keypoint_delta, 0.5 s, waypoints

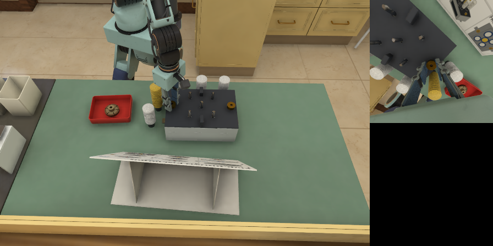R -51 739 584, 0 100 0, -60 0 -80, 27. Camera 858, 0 83 56, 100 0 0

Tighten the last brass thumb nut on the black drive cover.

R502499501511500504489500493
